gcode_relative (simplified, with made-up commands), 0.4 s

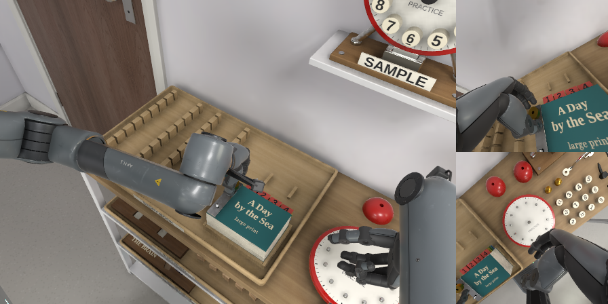R 534 -314 168, -28 81 -52, 16 -50 -85, 45, tips 17 16 123, 26 78 125, 6 78 124, -13 40 66. L 550 -53 104, 0 0 -100, -93 -38 0, 33, tips 17 -22 123, 26 -71 125, 6 -71 125, -13 -40 67. Base. Camera 193 -340 727, 50 43 -75, 67 -74 2

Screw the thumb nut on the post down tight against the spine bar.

T1 G91 G1 X0.0 Y0.0 Z0.0 A0.0 B0.0 C0.0 S45.0
T2 G91 G1 X-0.4 Y0.0 Z0.8 A-0.1 B-0.1 C0.2 S28.0
T2 M100 (thumb) 0.1 -2.9 0.0
T2 M100 (index) -0.8 4.2 -0.1
T2 M100 (middle) 0.0 3.3 0.0
